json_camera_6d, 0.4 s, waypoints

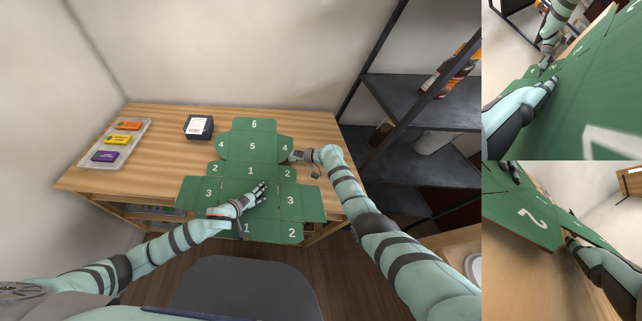R 199 6 752, -27 37 89, -85 -53 -3, 23, tips 47 87 62, 22 118 85, 4 129 86. L 45 172 643, 23 38 90, -63 76 -16, 29, tips 47 -87 62, 23 -124 77, 3 -133 80. Base. Head 6 46. Camera 1372, -1 -61 -79
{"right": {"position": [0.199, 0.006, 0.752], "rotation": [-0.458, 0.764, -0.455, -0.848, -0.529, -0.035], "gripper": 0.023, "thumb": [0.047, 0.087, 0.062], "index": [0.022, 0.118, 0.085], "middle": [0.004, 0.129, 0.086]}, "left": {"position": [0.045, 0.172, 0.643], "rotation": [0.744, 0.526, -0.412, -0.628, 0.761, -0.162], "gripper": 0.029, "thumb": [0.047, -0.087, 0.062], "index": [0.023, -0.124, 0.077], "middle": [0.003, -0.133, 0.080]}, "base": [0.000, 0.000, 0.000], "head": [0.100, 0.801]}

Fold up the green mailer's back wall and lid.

{"right": {"position": [0.188, 0.009, 0.726], "rotation": [-0.414, 0.752, -0.513, -0.867, -0.497, -0.028], "gripper": 0.024, "thumb": [0.048, 0.087, 0.063], "index": [0.023, 0.120, 0.081], "middle": [0.004, 0.129, 0.086]}, "left": {"position": [0.044, 0.175, 0.646], "rotation": [0.743, 0.529, -0.410, -0.636, 0.749, -0.186], "gripper": 0.014, "thumb": [0.047, -0.088, 0.063], "index": [0.022, -0.117, 0.084], "middle": [0.004, -0.125, 0.090]}, "base": [0.000, 0.000, 0.000], "head": [0.102, 0.800]}
